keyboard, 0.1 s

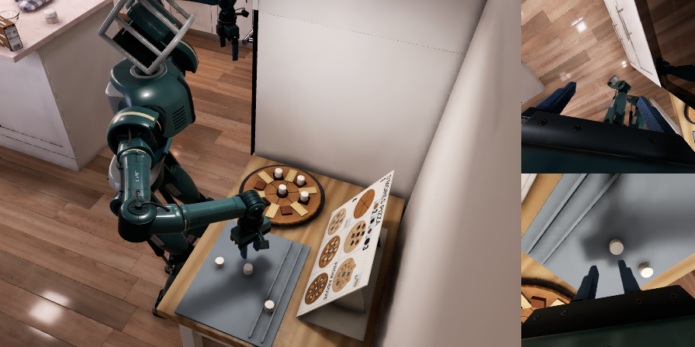R 1 1100 794, -1 100 0, -79 -1 -62, 36. L -102 912 1639, 1 100 0, 45 0 -89, 110. Base. Camera 1176, 2 70 71, 100 -3 0

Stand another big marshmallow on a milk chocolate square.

R> a2 f2 s6
